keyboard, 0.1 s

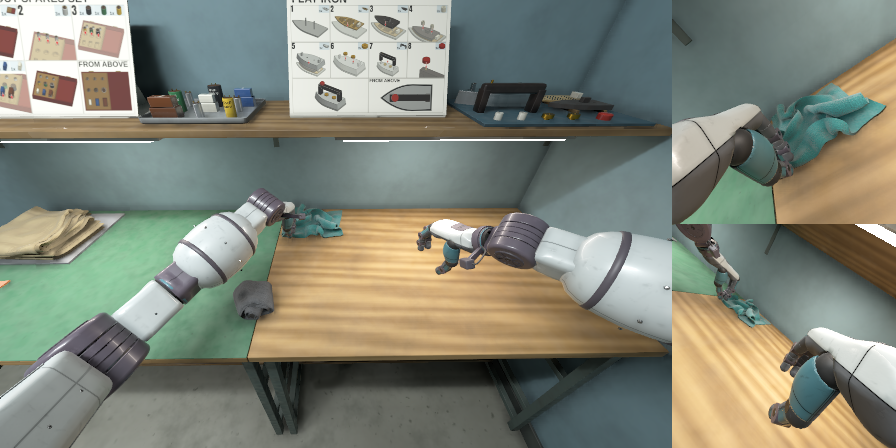R 272 504 513, -7 97 23, -33 -24 91, 60, tips 22 18 153, 30 98 155, 6 99 155. L -173 590 734, 0 99 14, 0 14 -99, 0, tips 22 -46 154, 32 -67 156, 5 -67 155. Base. Head 0 37. Camera 1402, 0 60 80, 100 0 0

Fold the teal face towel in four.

L> d1 r4 s1 x1
